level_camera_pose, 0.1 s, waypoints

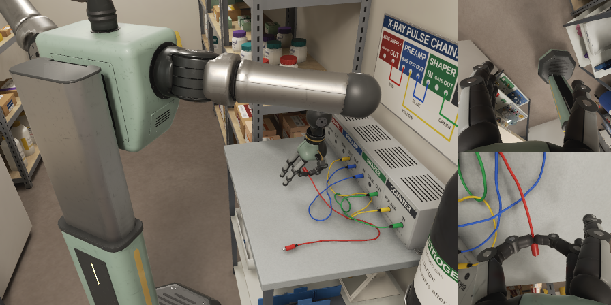R 231 747 1010, -7 100 7, -98 -6 -20, 1, tips 0 -12 129, 23 84 143, 0 6 130, -23 79 144. L -465 492 1345, 0 100 0, 88 0 -47, 126, tips 0 76 145, 23 -74 147, 0 -74 147, -23 -74 147. Camera 819, -2 54 84, 100 4 0
R558687503493600507402494480001t500500500i500500500m500500500r500500500 L384623586500600500588500453126t500500500i500500500m500500500r500500500

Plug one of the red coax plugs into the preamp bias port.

R560686508495600508400495498000t500505497i500499501m500492496r500498501 L384623586500600500589500454126
